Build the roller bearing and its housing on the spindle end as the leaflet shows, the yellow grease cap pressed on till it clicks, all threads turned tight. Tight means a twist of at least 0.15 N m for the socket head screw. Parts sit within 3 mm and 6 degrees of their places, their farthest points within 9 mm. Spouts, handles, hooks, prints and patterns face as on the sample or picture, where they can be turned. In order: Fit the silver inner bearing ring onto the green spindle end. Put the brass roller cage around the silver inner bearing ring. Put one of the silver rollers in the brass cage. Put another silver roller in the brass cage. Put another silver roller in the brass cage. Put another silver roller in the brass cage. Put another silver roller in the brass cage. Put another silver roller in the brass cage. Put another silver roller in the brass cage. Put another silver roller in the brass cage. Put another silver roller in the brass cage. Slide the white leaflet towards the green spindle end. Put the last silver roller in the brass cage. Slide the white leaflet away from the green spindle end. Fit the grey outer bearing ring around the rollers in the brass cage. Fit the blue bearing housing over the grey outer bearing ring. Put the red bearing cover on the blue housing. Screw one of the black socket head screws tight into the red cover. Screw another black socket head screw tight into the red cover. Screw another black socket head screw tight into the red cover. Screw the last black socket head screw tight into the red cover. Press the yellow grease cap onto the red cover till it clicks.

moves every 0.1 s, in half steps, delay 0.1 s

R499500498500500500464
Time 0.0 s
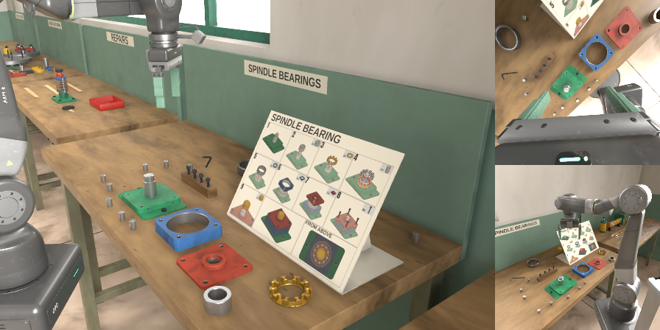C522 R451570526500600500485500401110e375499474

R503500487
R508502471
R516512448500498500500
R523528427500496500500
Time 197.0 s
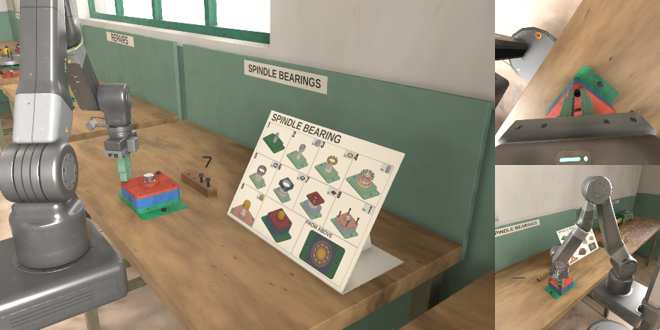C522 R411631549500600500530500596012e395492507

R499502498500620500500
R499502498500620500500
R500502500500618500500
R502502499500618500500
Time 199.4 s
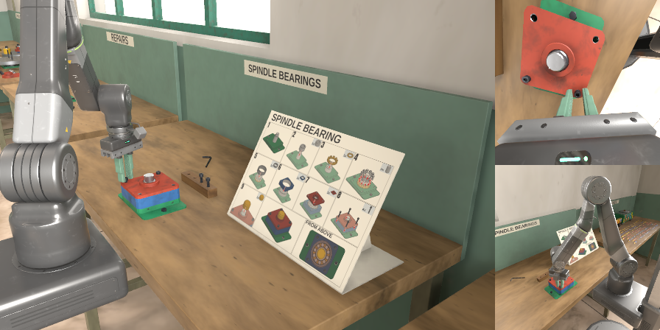C522 R411632549500600500455500411019e396492507

R502500499500384500500
R502500499500384500500
R499498498500382500500
R499498498500382500500
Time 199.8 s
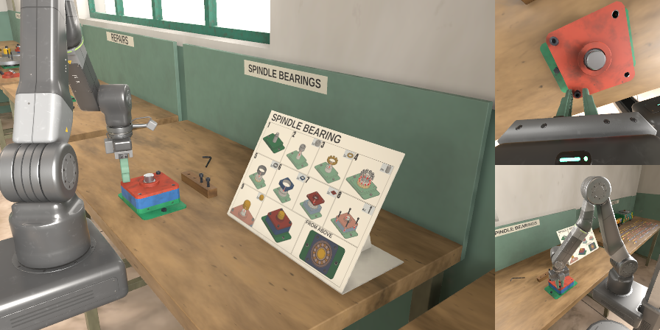C522 R411632549500600500531500405019e396492508

R501498498500384500500
R501500498500384500500
R501500498500382500500
R501500498500382500500
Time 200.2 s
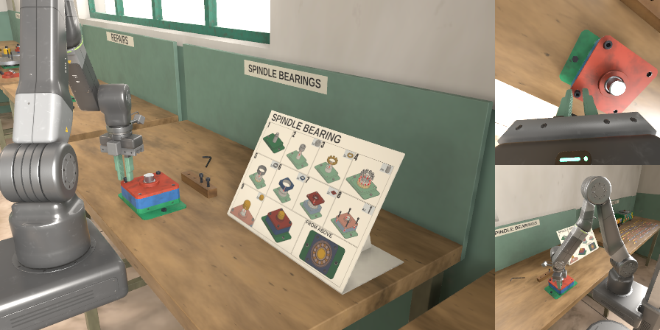C522 R411632549500600500597500476019e396492508

R499498498500384500500
R499498498500384500500
R501500498500382500500
R501500498500382500500
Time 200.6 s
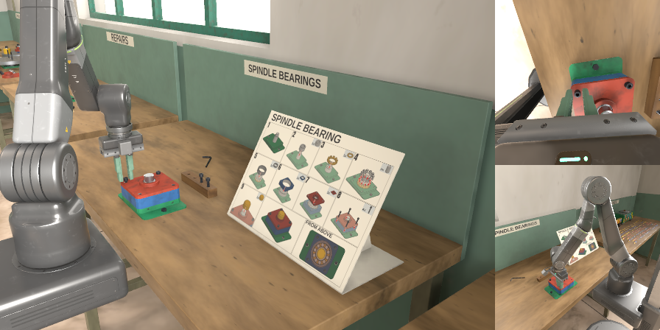C522 R411632549500600500579500561019e395492508

R501498498500382500500
R499498498500382500500
R499500498500384500500
R502500499500384500500
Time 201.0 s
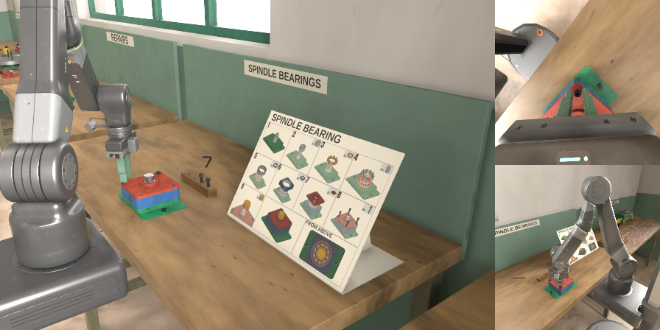C522 R411632549500600500501500600019e395492508

R502498499500382500500
R501498498500382500500
R499500498500392500481
R499500498501434502500
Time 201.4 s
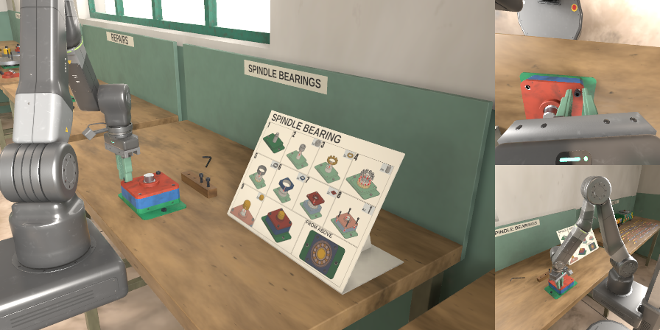C522 R411632549500600500422500563019e395492508

R501498498501476502500
hold
hold
hold
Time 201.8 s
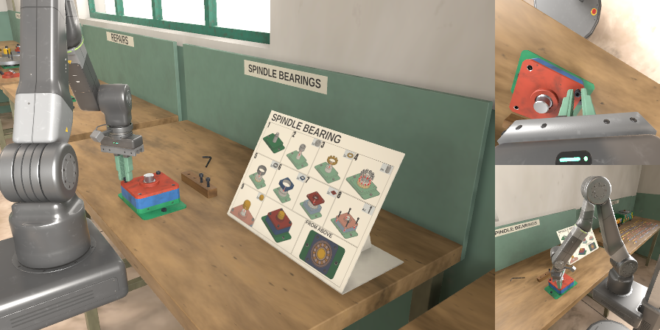C522 R411632549500600500407500537012e396492508

hold
hold
R501500498499550498500
R501500498499600498500
R501500498500616500500
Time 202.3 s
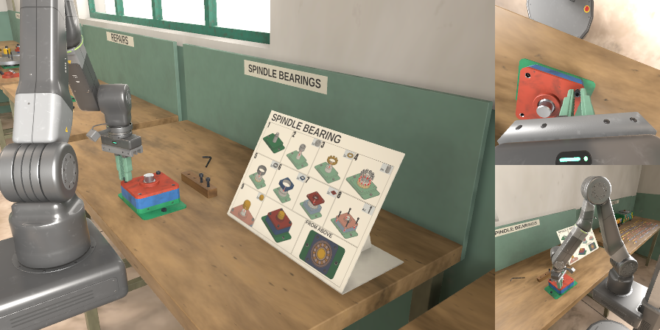C522 R411632549500600500414500551011e396492508

R501500498500618500500
R501500498500618500500
R501500498500616500500
R501500498500616500500
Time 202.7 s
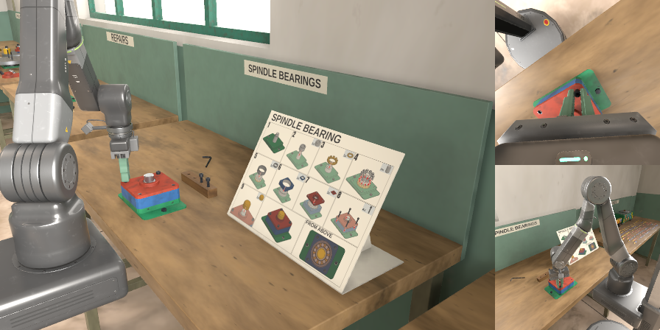C522 R411632549500600500497500600011e396492508

R499500498500618500500
R499500498500618500500
R499500498500618500500
R501500498500618500500
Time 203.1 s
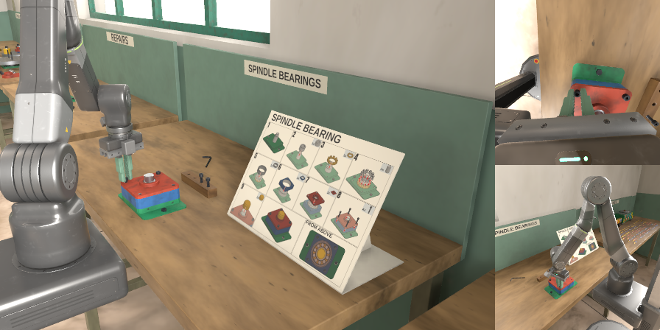C522 R411632549500600500576500564011e396492508

R502500499500616500500
R502500499500616500500
R502500499500618500500
R502500499500618500500
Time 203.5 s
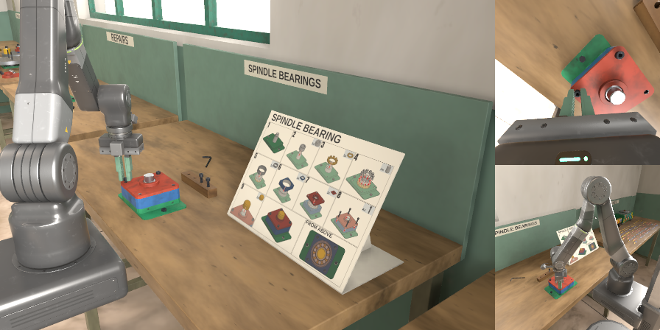C522 R411632549500600500598500480011e396492508

R502500499500616500500
R502500499500616500500
R502500499500618500500
R502500499500618500500
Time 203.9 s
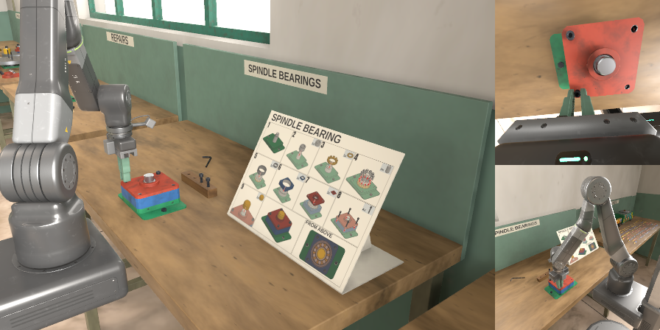C522 R411632549500600500546500411011e396492508

R502500499500616500500
R502500499500616500500
R502500499500618500500
R501500498500618500500
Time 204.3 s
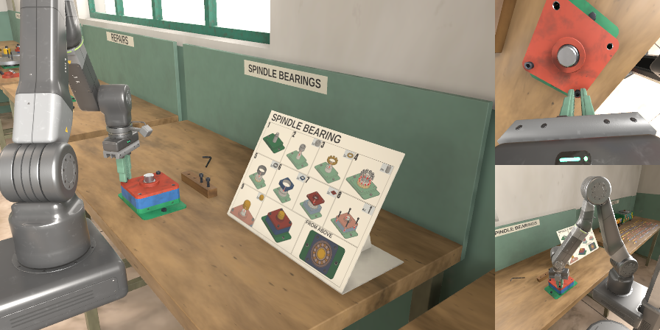C522 R411632549500600500459500409011e396492508

R501500498500608500510
R501500498500568500508
hold
hold
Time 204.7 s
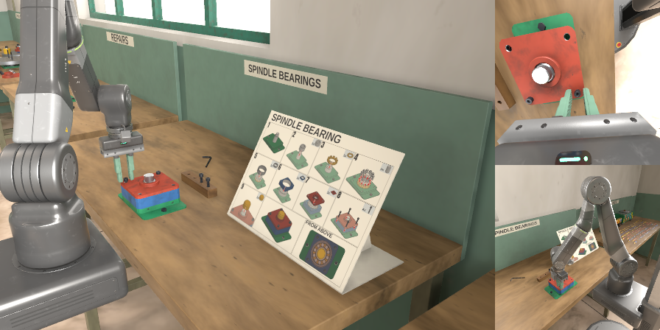C522 R411632549500600500413500450021e396492508

R501498498500492500500
R501498498500450500500
R499500498500406500500
R499500498500386500500
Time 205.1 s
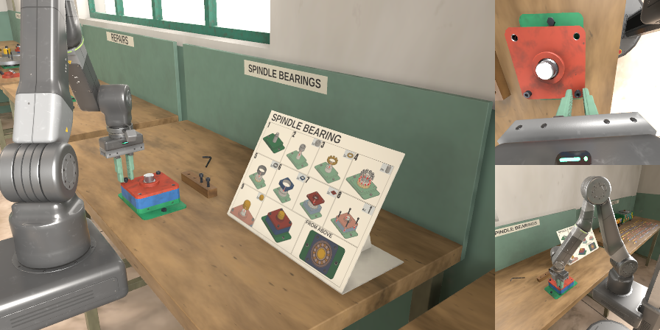C522 R411632549500600500428500430019e396492508

R502498499500382500500
R502498499500382500500
R499500498500384500500
R499500498500384500500
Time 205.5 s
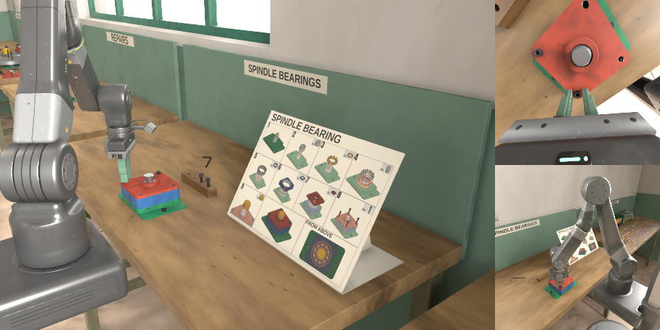C522 R411632549500600500510500400019e396492508

R501498498500382500500
R501498498500382500500
R501500498501384502500
R501500498501384502500
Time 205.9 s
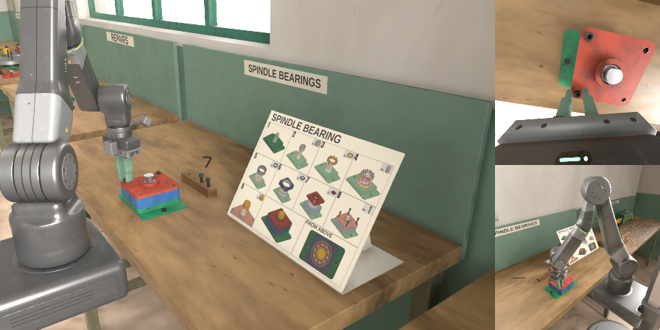C522 R411632549500600500584500446019e395492508

R501498498500382500500
R499498498500382500500
R499500498500382500500
R501500498500384500500
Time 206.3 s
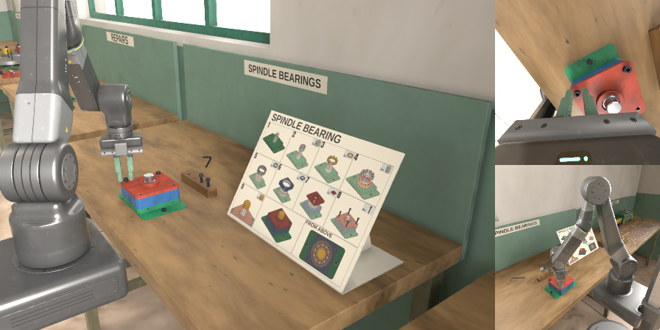C522 R411632549500600500595500532019e396492508

R501498498500384500500
R499498498502382499500
R499498498502382499500
R501500498500384500500
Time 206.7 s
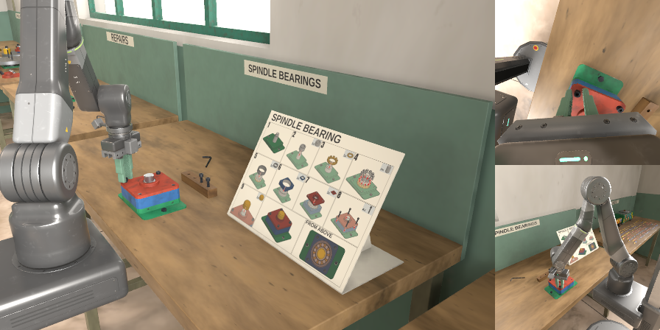C522 R411632549500600500534500594019e395492508

R501500498500384500500
R502500499500382500500
R501498498500382500500
R499498498500384500500
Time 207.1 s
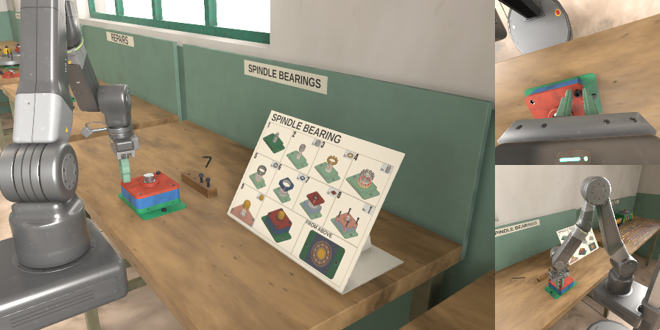C522 R411632549500600500448500585019e396492508

R499498498500392500481
R501500498500432500500
R501500498500476500500
hold
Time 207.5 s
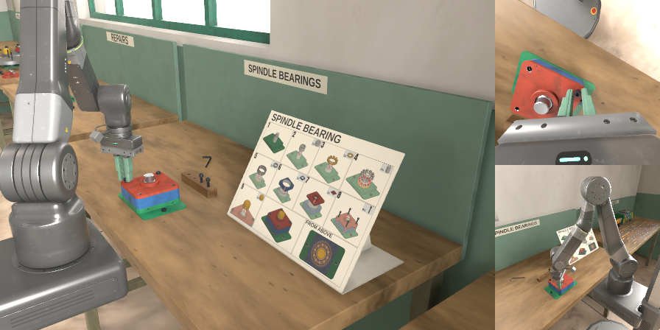C522 R411632549500600500407500537012e395492508

hold
hold
R501498498500550500500
R501498498500600500500
R501498498500616500500
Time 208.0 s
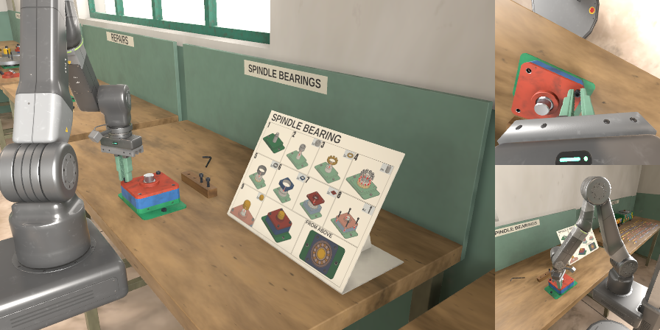C522 R411632549500600500414500551011e395492508

R501498498500618500500
R501498498500618500500
R499498498500616500500
R499498498500616500500
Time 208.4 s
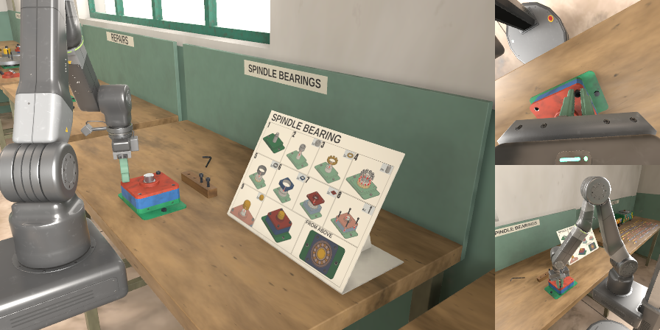C522 R411632549500600500486500599011e396492508

R501498498500618500500
R501498498500618500500
R501498498499616498500
R502498499499616498500
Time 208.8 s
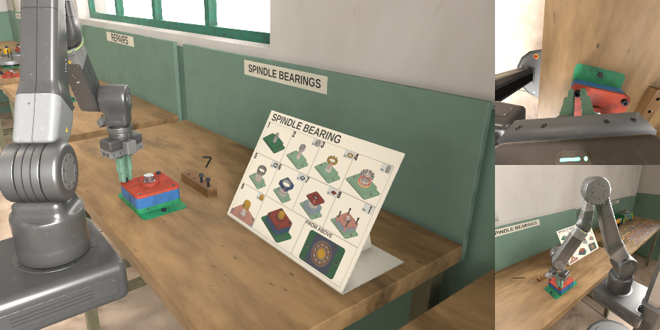C522 R411632549500600500569500573011e396492508

R502498499500618500500
R502498499500618500500
R502498499500616500500
R502498499502616499500
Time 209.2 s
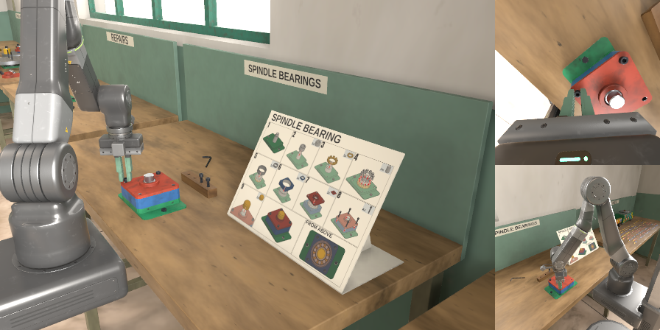C522 R411632549500600499600500491011e396492508

R502498499500618500500
R501498498500618500500
R501498498499616498500
R501498498499616498500
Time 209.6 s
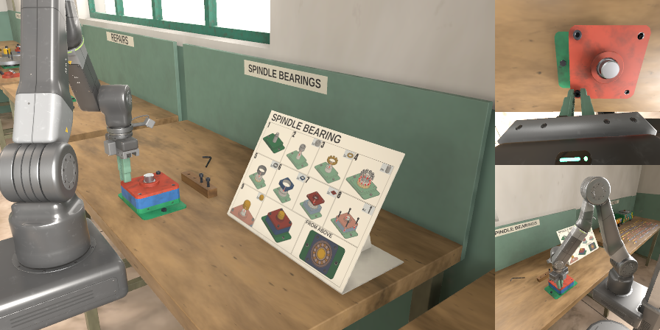C522 R411632549499600500555500417011e396492508

R501498498500618500500
R501498498500618500500
R502498499500618500500
R502498499500616500500
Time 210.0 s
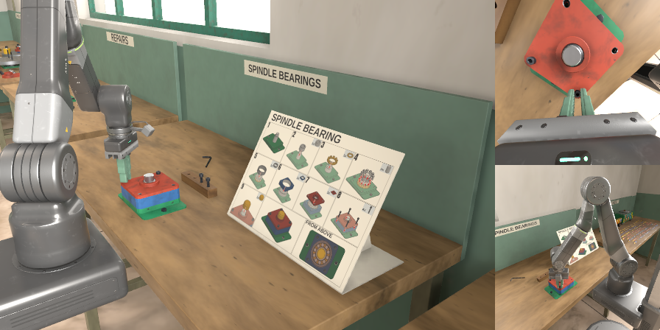C522 R411632549499600500469500405011e396492508

R501498498499608498510
R501498498499568498508
R501498498500524500500
hold
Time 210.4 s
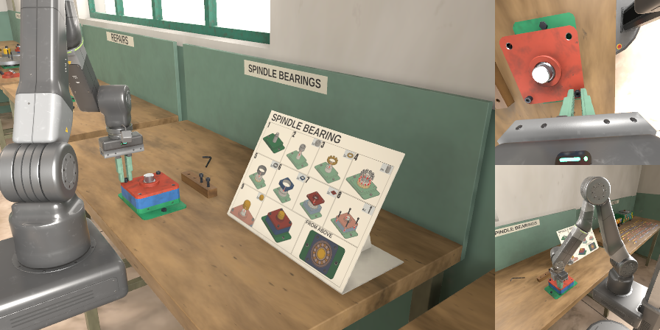C522 R411632549500600500415500447012e396492508

R500500500500490500500
R500500500500448500500
R501498498500406500500
R501498498500388500500
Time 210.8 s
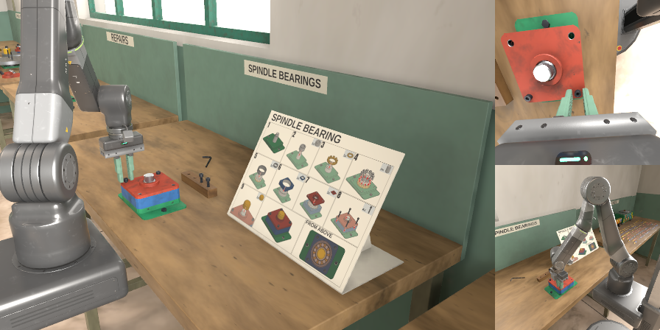C522 R411632550500600500422500437019e396492508

R499500498500384500500
R499500498500382500500
R501498498501382502500
R501498498501382502500
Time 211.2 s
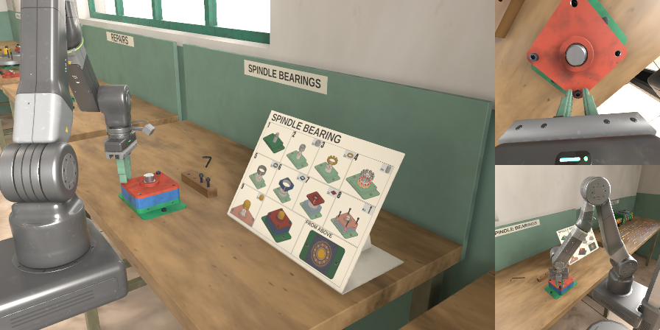C522 R411632549500600500487500401019e395492508

R501498498500384500500
R499500498500384500500
R499500498500382500500
R501498498500382500500
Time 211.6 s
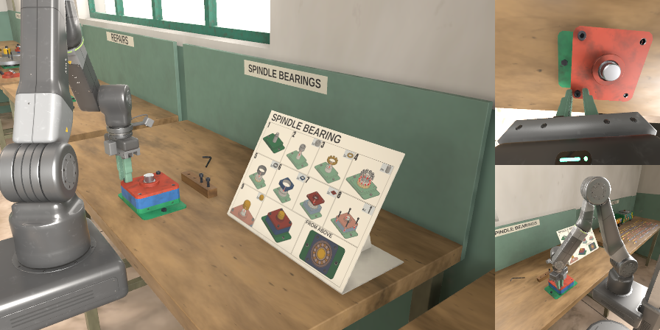C522 R411632549500600500569500428019e396492508

R501498498500382500500
R501500498500384500500
R501500498500384500500
R499498498500382500500
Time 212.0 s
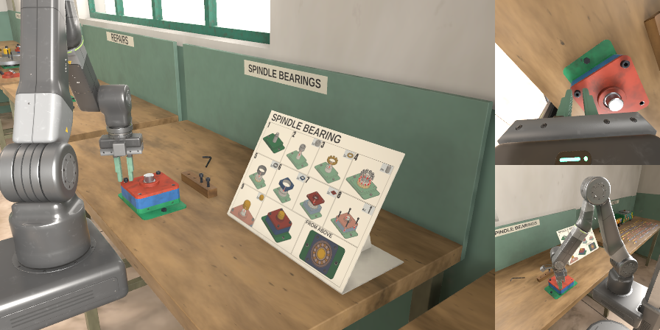C522 R411632549500600500598500521019e396492508

R499498498500382500500
R501500498500384500500
R501500498500384500500
R501498498500382500500
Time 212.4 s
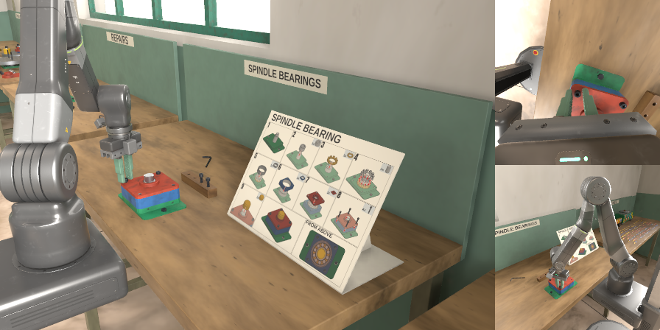C522 R411632549500600500545500589019e395492508

R501498498501382502500
R501500498501384502500
R500500500500384500500
R500498500500382500500
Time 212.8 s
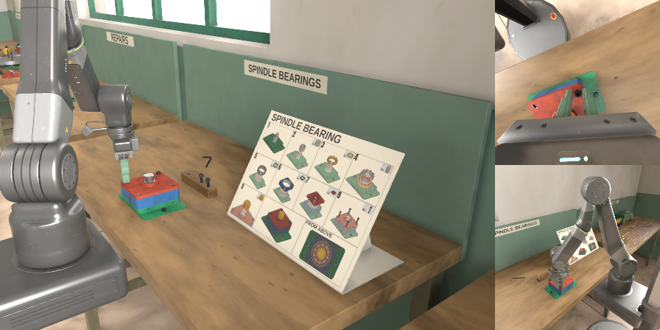C522 R411632549500600500468500595019e396492508

R499498498500390500481
R501498498502432499500
hold
hold
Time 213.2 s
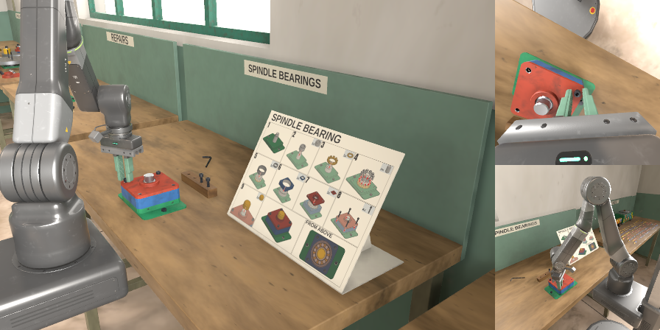C522 R411632549500600500409500541019e395492508

hold
hold
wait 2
R501500498500550500500
R501500498500600500500
